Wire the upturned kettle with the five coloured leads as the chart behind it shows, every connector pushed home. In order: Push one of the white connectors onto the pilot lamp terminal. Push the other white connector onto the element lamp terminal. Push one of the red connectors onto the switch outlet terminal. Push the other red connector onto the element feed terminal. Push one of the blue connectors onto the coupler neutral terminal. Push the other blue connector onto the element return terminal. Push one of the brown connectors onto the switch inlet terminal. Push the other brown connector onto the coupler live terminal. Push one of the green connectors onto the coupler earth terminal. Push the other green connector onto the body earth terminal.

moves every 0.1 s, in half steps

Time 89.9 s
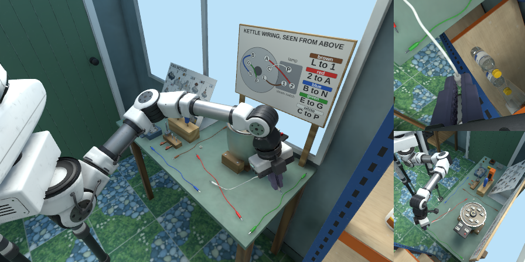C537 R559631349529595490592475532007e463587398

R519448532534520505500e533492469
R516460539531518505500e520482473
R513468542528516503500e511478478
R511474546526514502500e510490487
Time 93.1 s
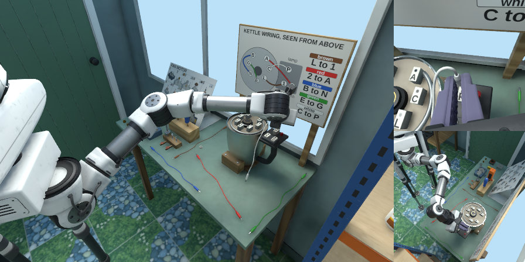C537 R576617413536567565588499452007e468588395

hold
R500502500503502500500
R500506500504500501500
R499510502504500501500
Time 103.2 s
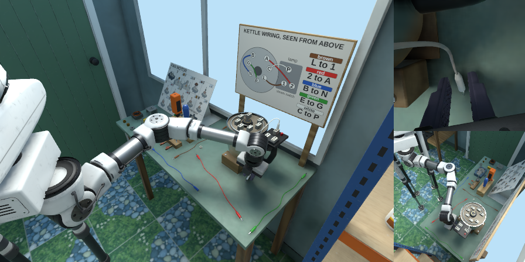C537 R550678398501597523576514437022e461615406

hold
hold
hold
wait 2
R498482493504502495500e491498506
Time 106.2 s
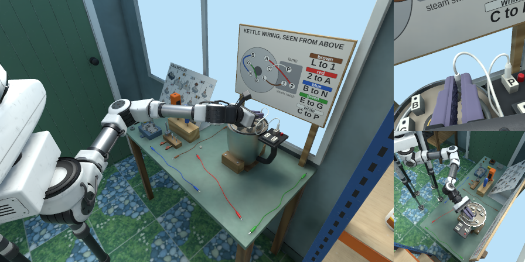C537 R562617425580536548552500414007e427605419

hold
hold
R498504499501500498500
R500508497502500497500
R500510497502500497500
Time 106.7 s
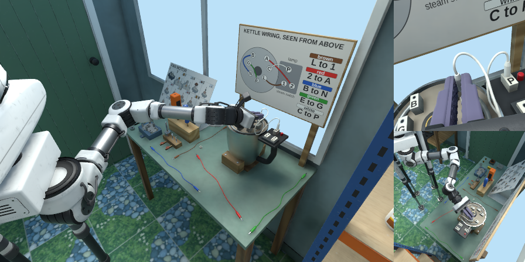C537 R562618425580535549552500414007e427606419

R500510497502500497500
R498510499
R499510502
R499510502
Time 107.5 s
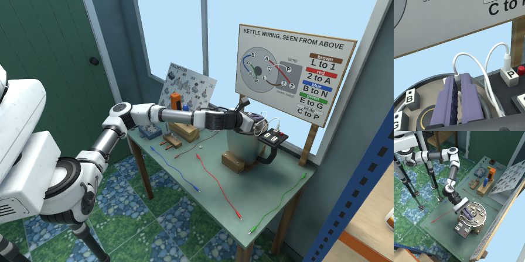C537 R562622424581533549552500414007e427609419

R500516500
R502518501
R502518501
R502522501
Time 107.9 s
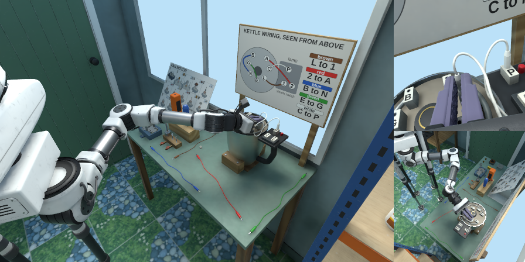C537 R561623424581532549552500414007e427610420

R502526501
R502530501
R502534501
R502538501
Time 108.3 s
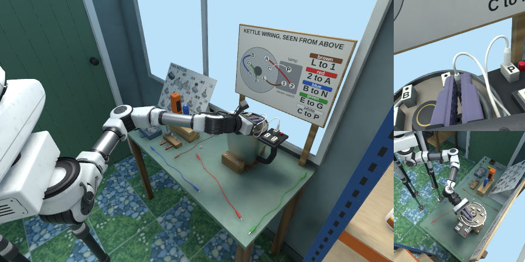C537 R561624424581530549552501414007e427612420

R502534501
R502540501
R502546501
R502550501e499518502
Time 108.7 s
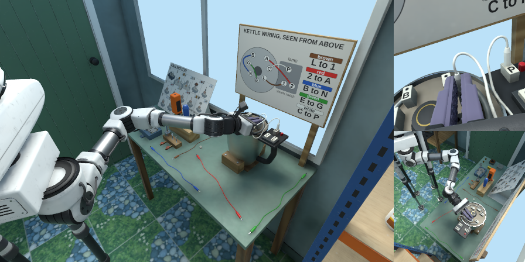C537 R561624424582528550552501414007e427613420

R503506502499500502500e500500500
Re501488498
hold
hold
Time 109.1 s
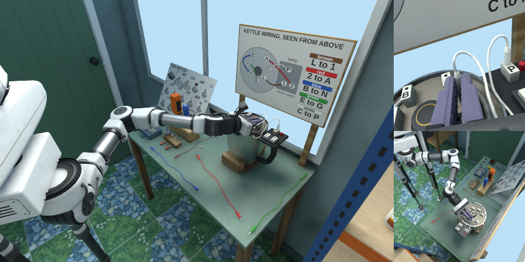C537 R561624424582529550552501414007e426613420

hold
hold
R500502500
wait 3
R502502501500500500512
hold
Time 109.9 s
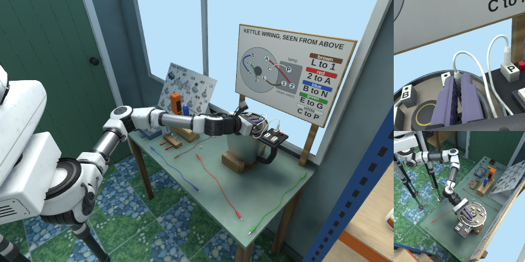C537 R561624424582529549551500414007e426613420

hold
hold
R497496498500500500503
R483488490496498502500
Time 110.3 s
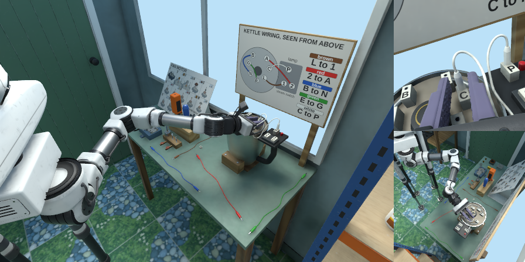C537 R562625424582529549551500414022e426613420

R465476479492496504500
R449462467484492505500
R441456461474488508500
R443456463466486509500
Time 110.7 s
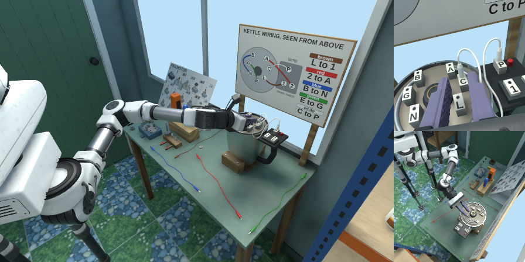C537 R551617418577539550557491418022e422606420

R451462466464484511500
R460470470464484511500
R466476472464484511500
R472484474463484510500
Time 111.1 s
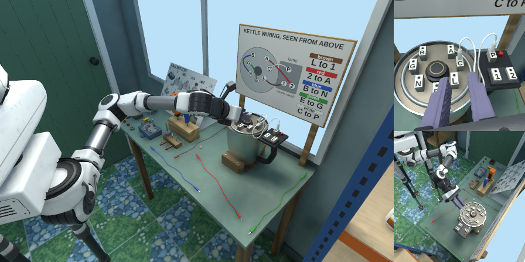C537 R543611412569555547566478428022e421599418

R476490475464484511500
R482498474464484511500
R485502474464484511500
R486508475464484511500
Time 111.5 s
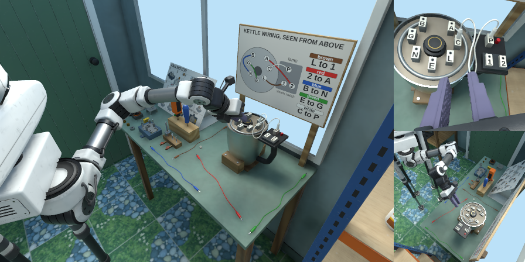C537 R539610406559572537576466445022e424596417

R487514473464484511500e524508498
R490520470464484511500e526514499
R493526470466484509500
R494532468466484509500
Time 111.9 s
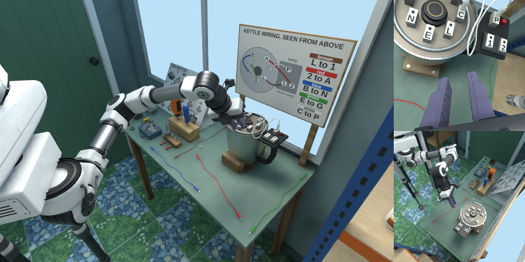C537 R537614400549584523584460464022e429598417

R491536468464484511500
R492540464464484511500
R493544462464484511500
R493548462463484510500
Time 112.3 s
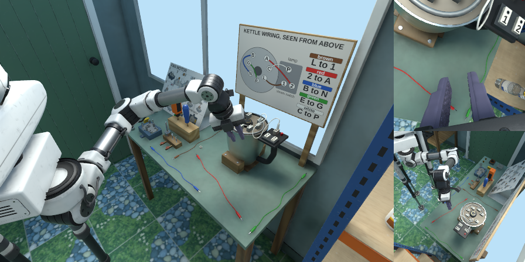C537 R535623393541591506590460484022e432603417

R493552462463486510500
R494556458464486511500
R493558455466484509500
R492562454466484509500
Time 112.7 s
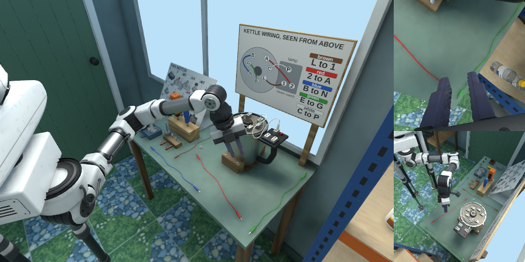C537 R534634384535593487594465504022e434612418

R491564456464484511500
R492566454464484511500
R493566452464484511500
R493568452463484510500
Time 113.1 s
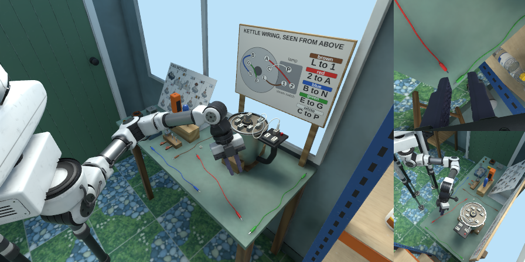C537 R532648375530590468595476522022e433625419

R492568454463484510500
R492566457466486509500
R494562458466486509500
R495554466468486509500
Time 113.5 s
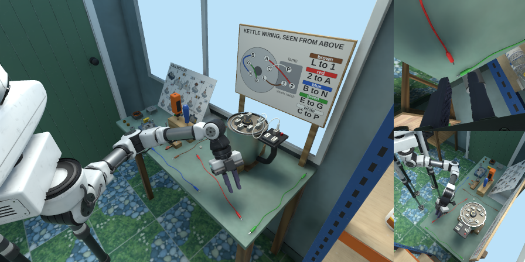C537 R531661366529581449592490537022e431639417

R496544472471486509500
R498532479478490506500
R501524486484494505500
R502512494
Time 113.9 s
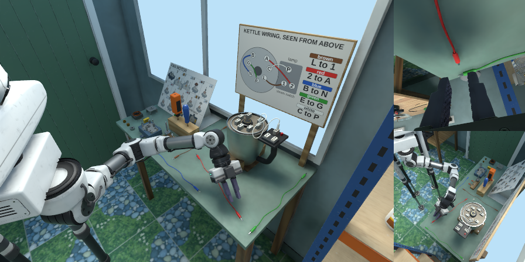C537 R530667362529574440590500543022e428649415

R500504497497498500500
R498500499
hold
R501504498
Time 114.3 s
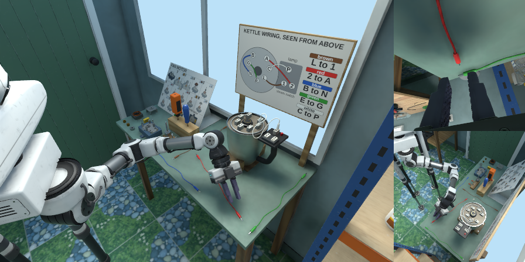C537 R530667362530574440590500544022e428650415

R505518486500502500500
R512534474e516522489
R514544471e515526486
R511546476e510526487
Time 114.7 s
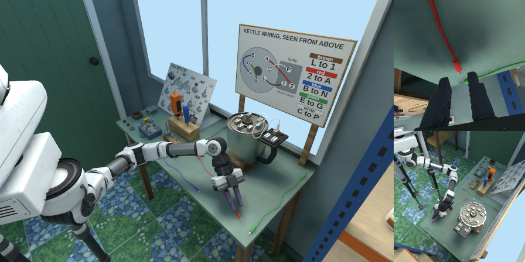C537 R532674357529574439590500543022e430653413

R508540483
R504530488
R502516494
hold
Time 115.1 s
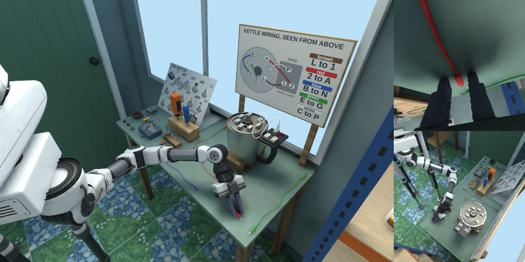C537 R533679355529574439590500543022e430656412

R500502500
R500502500502502501478
hold
hold
hold
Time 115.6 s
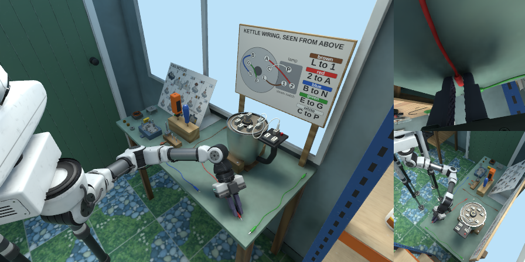C537 R533679355528574440591500542008e431656412

hold
hold
hold
hold
R510482497506504499500
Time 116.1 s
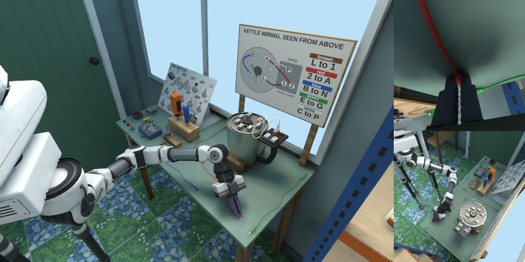C537 R533679355528575440591500542005e431656412

R519460492514508498500
R533436482522512497500
R545426476528514496500
R555418469530514497500
